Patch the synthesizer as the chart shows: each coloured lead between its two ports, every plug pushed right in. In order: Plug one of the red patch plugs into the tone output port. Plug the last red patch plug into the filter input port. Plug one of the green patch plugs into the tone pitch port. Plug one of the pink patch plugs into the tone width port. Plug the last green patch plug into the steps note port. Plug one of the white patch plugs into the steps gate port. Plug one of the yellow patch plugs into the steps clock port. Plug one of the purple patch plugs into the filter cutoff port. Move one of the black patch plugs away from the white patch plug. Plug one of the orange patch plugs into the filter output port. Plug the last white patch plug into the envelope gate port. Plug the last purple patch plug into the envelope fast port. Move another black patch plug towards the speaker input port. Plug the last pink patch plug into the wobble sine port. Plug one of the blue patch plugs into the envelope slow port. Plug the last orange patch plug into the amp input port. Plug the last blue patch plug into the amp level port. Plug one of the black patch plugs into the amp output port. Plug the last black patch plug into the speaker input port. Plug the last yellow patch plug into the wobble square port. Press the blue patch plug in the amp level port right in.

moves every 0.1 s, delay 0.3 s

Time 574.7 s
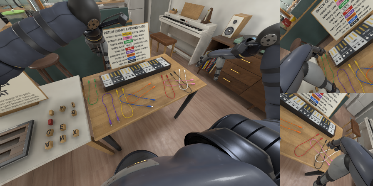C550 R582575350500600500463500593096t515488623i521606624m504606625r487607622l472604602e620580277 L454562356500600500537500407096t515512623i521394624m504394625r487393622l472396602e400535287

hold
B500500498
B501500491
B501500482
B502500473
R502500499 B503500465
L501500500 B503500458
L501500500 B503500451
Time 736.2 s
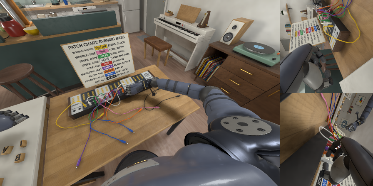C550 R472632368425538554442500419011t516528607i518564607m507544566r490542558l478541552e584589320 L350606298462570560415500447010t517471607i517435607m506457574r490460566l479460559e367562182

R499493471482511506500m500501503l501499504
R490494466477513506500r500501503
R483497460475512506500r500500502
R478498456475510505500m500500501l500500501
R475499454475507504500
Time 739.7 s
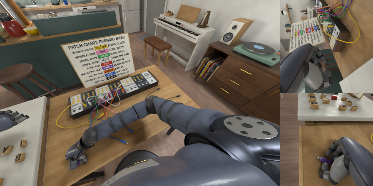C550 R416650258497591460400501508007t517531607i518562608m506544574r490540566l479539559e513603314 L350606298462570560415500447010t517471607i517435607m506457574r490460566l479460559e367562183

Ri500495500
Rt500500499i500498499
Rt500508495i501492495m500500498r500501498l500501498
Rt502515491i503487491m500500497r500500497l501500497
R501499500t501517491i503486491m500500497l501500497
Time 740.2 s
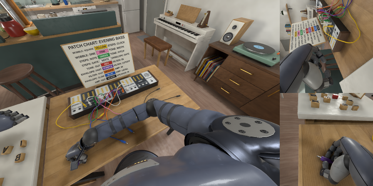C550 R415651258497592460400500507002t518533606i519557608m506544574r490540566l479539559e513604313 L350606298462570560415500447010t517471607i517435607m506457574r490460566l479460559e367562183

R501494500t501517491i503485491m500500497r500500497l501500497e503504498
R500486501t501515493i503486492m500500497r500500497
R501481500t501510496i502489495m500500497l500500498
R500480500t500506497i501493496m500500497r500500497l500500498
R500484500m500500497l500500498
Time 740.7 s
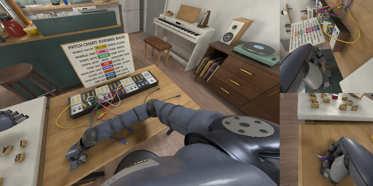C550 R416648258497592460400500508000t518535605i519556607m507544570r491540561l479539555e514604313 L350606298462570560415500447010t517471607i517435607m506457574r490460566l479460559e367562182

R500491500m500500497r500501497l500501498
Rt501507496m500500497
hold
Rm500501498r499501499l500501499
R500498500500500501500
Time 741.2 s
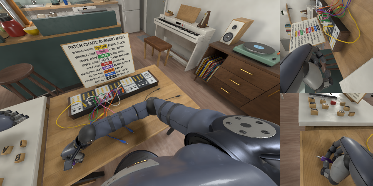C550 R416642258497592460400500508000t518535606i519556607m507544565r491541558l479540552e513602314 L350606298462570560415500447010t517471607i517435607m506457574r490460566l479460559e367562182

R500490501501498505500
R501481503502497510500r500501499l500501499
R504470507504495517500
R508461512507493523500
R514460519509494526500t501508496i502492496r500501500
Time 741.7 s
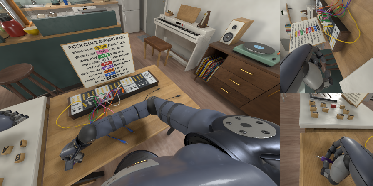C550 R416637259491592461400493505000t518535606i519556607m507545563r490542557l478541551e515602316 L350606298462570560415500447010t517471607i517435607m506457574r490460566l479460559e367562183

R519463524511494527500t501510495i502490495
R524468530513495525500t501512494i502489494
R528472536515497523500t502514493i502487492
R532478540516499521500t502515491i503486490
R534483543517500518500t502517490i503484489
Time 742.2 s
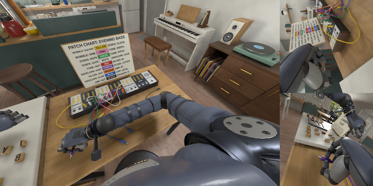C550 R422617271453585476415449488000t518535606i519556608m507545563r490543556l478542551e535600324 L350606298462570560415500447010t517471607i517435607m506457574r490460566l479460559e367562182

R534488544518501514500
R534491544518502512500
R534494544518502510500
R534498545519502507500
R533500546520503505500
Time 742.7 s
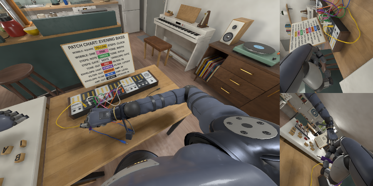C550 R440607295428569502434432468000t518535606i519556607m507545563r490543556l478542551e566592327 L350606298462570560415500447010t517471607i517435607m506457574r490460566l479460559e367562182

R532502546521503504500t502515492i503486491
R531504546521502503500t502513493i503487492r499501499
R531507546521501501500t501508496i502491495m500501499
R530509547521500499500t501507497i502493496
R528510547521499498500
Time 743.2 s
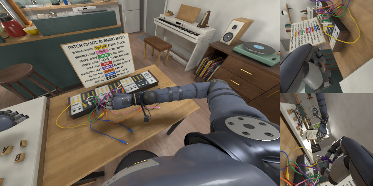C550 R458606321422555530438443446000t518535606i519556608m507545563r490543556l478542551e588579323 L350606298462570560415500447010t517471607i517435607m506457574r490460566l479460559e367562182

R526513548521498497500
R525515548522497496500
R521518549522495495500
R517521549520494494500
R509525547516495493500t501508496i500492495m500499501
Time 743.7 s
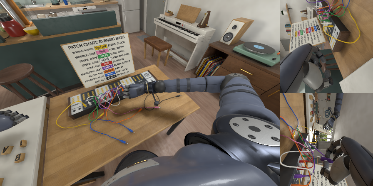C550 R474612348423542548439472426001t518535606i520556608m507546562r489544556l478542550e595570321 L350606298462570560415500447010t517471607i517435607m506457574r490460566l479460559e367562182

R502527542512497493500t501510495i500490494
R497522532506500496500t502512493i501489493
R495515520501503498500t502514492i503487492
R497508509t502513493i503488493
R500502502500501499500t501511494i501489493m500500499
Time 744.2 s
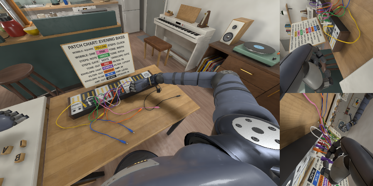C550 R478625372423536552444499417000t518535606i519556608m507545563r489544556l478542550e586572327 L350606298462570560415500447010t517471607i517435607m506457574r490460566l479460559e367562182

R500500500t501507497i502493496
Ri501493496
hold
hold
hold
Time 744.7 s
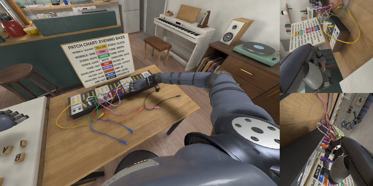C550 R477627375424537554442500418000t518535606i520556608m507545562r489544556l478542550e584573328 L350606298462570560415500447010t517471607i517435607m506457574r490460566l479460559e367562182

hold
R499501500
R498503500
R498504500
R499504500
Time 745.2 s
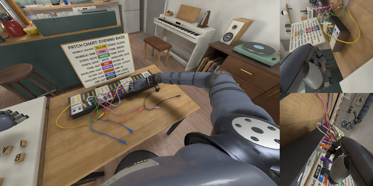C550 R477627375424537554442500418000t518535606i519556608m507545562r489544556l478542550e584573328 L350606298462570560415500447010t517471607i517435607m506457574r490460566l479460559e367562182

R500504500
R501504500
R500503500
hold
hold
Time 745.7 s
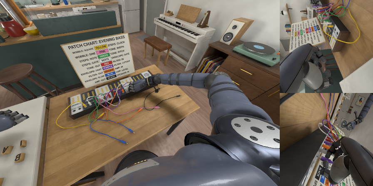C550 R476629375424537554442500418000t518535606i519556608m507545562r489544556l478542550e583574328 L350606298462570560415500447010t517471607i517435607m506457574r490460566l479460559e367562182

hold
R502503500t502510494i502491494m500500501
R504505500t502512493i502489493
R504508500t502514493i502487492
R504511501t503515492i502485490
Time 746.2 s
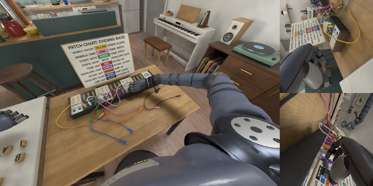C550 R477630375424537554442500418000t518535606i519556608m507545562r489544556l478542550e583575328 L350606298462570560415500447010t517471607i517435607m506457574r490460566l479460559e367562183

R504511503t503516491i502483488
R504510503i503483488
R504510503
R504511504
R503511503
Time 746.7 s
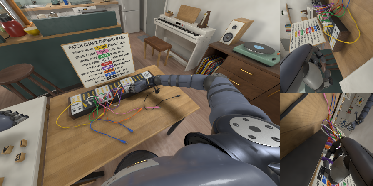C550 R477632375424537554442500418000t517536605i518556608m507545563r489544556l478542550e583576328 L350606298462570560415500447010t517471607i517435607m506457574r490460566l479460559e367562183

R502511502t503516491
R502510502
R503509501
hold
R504510502
